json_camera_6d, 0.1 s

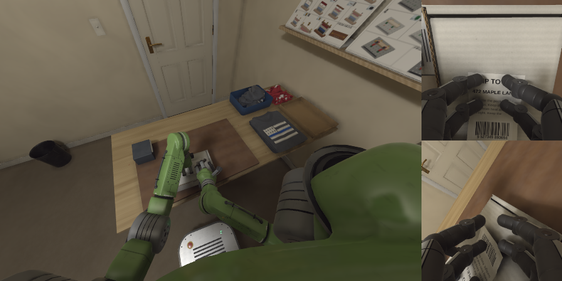R -32 128 757, -13 -42 90, 72 58 38, 14, tips 19 -15 147, 18 15 147, -18 15 147, -18 -15 147. L -130 153 769, 0 59 81, -31 -77 56, 22, tips 18 19 147, 18 -19 147, -18 -19 147, -18 19 147. Base. Camera 1593, 0 -59 -81
{"right": {"position": [-0.032, 0.128, 0.757], "rotation": [0.683, -0.694, -0.228, 0.719, 0.584, 0.377], "gripper": 0.014, "thumb": [0.019, -0.015, 0.147], "index": [0.018, 0.015, 0.147], "middle": [-0.018, 0.015, 0.147], "ring": [-0.018, -0.015, 0.147]}, "left": {"position": [-0.130, 0.153, 0.769], "rotation": [-0.950, 0.251, -0.184, -0.311, -0.771, 0.556], "gripper": 0.022, "thumb": [0.018, 0.019, 0.147], "index": [0.018, -0.019, 0.147], "middle": [-0.018, -0.019, 0.147], "ring": [-0.018, 0.019, 0.147]}, "base": [0.000, 0.000, 0.000]}

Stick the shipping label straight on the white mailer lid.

{"right": {"position": [-0.025, 0.128, 0.755], "rotation": [0.683, -0.694, -0.228, 0.719, 0.584, 0.377], "gripper": 0.013, "thumb": [0.019, -0.014, 0.147], "index": [0.018, 0.014, 0.147], "middle": [-0.018, 0.015, 0.147], "ring": [-0.018, -0.015, 0.147]}, "left": {"position": [-0.131, 0.156, 0.771], "rotation": [-0.951, 0.249, -0.185, -0.311, -0.766, 0.562], "gripper": 0.025, "thumb": [0.018, 0.021, 0.148], "index": [0.018, -0.019, 0.147], "middle": [-0.018, -0.019, 0.147], "ring": [-0.018, 0.022, 0.148]}, "base": [0.000, 0.000, 0.000]}
